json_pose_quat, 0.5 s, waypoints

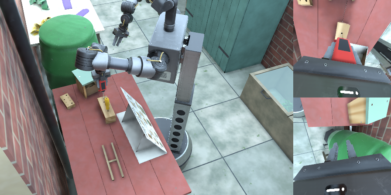R 454 -197 259, 31 37 -88, 56 67 48, 27. L 417 211 245, -1 0 -100, -80 -60 0, 42. Base. Camera -110 1382 1576, 13 -65 -75, -97 -23 4
{"right": {"position": [0.454, -0.197, 0.259], "rotation": [0.087, 0.333, 0.909, 0.234], "gripper": 0.027}, "left": {"position": [0.417, 0.211, 0.245], "rotation": [0.000, 0.895, -0.446, -0.003], "gripper": 0.042}, "base": [0.000, 0.000, 0.000]}

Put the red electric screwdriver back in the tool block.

{"right": {"position": [0.453, -0.197, 0.259]}, "left": {"position": [0.419, 0.211, 0.228], "rotation": [-0.005, 0.895, -0.446, 0.001], "gripper": 0.032}}
